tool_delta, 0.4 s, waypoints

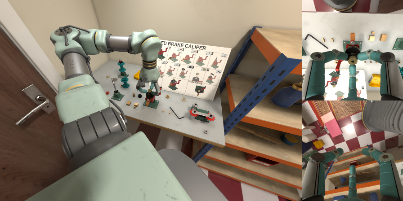R 453 267 -211, 0 100 0, -34 0 94, 55, tips 0 -35 147, 30 18 147, -31 18 147. L -7 392 435, 0 100 0, -98 0 -20, 28, tips 0 22 132, 19 -11 133, -19 -11 133. Base. Head 55 46. Camera 503, 0 72 69, 100 0 0

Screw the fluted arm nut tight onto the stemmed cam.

R500500500500500500501t500500500i500501500m500500500 L500500500500500493498t500498501i498501500m502501500 B500500500 E499500
